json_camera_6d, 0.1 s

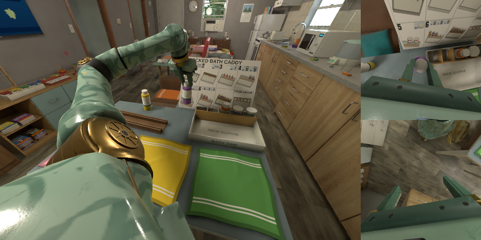R 399 276 -37, 0 79 61, -47 -54 70, 110. L 32 -178 615, 23 51 83, 82 35 -45, 31. Base. Head 62 38. Camera 434, 0 -79 -61
{"right": {"position": [0.399, 0.276, -0.037], "rotation": [-0.883, 0.287, -0.370, -0.469, -0.542, 0.697], "gripper": 0.110}, "left": {"position": [0.032, -0.178, 0.615], "rotation": [0.515, -0.787, 0.338, 0.824, 0.347, -0.447], "gripper": 0.031}, "base": [0.000, 0.000, 0.000], "head": [1.084, 0.662]}

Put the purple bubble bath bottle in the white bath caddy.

{"right": {"position": [0.399, 0.276, -0.037], "rotation": [-0.883, 0.288, -0.370, -0.469, -0.543, 0.697], "gripper": 0.110}, "left": {"position": [0.055, -0.180, 0.608], "rotation": [0.538, -0.779, 0.321, 0.804, 0.359, -0.474], "gripper": 0.020}, "base": [0.000, 0.000, 0.000], "head": [1.083, 0.662]}
